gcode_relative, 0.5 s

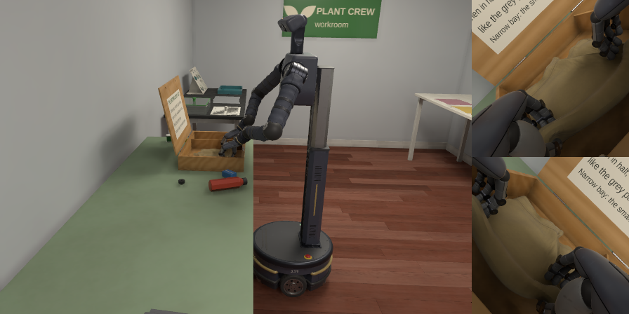R 425 -79 846, 13 4 -99, 95 27 14, 31, tips 15 24 125, 21 70 125, 4 70 125, -13 70 122, -28 72 109. L 422 103 845, 13 -3 -99, -96 24 -14, 19, tips 15 -30 123, 21 -64 125, 4 -65 125, -13 -61 121, -28 -63 109. Base. Camera 275 2169 1588, 4 -94 -33, -100 -5 2

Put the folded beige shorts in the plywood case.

T1 G91 G1 X-5.4 Y-0.6 Z25.6 A-0.6 B1.6 C0.4 S35.2
T1 M100 (thumb) -0.1 -2.1 0.0
T1 M100 (index) 0.0 1.3 0.0
T1 M100 (middle) 0.0 2.1 0.0
T1 M100 (ring) 0.0 2.1 0.0
T1 M100 (little) 0.0 1.4 0.0
T2 G91 G1 X-6.1 Y-0.2 Z25.0 A0.5 B1.8 C-0.1 S26.9
T2 M100 (thumb) 0.2 6.3 1.0
T2 M100 (index) 0.3 -5.9 1.3
T2 M100 (middle) 0.0 -5.4 0.1
T2 M100 (ring) 0.5 -7.9 0.1
T2 M100 (little) -0.1 -7.5 0.0
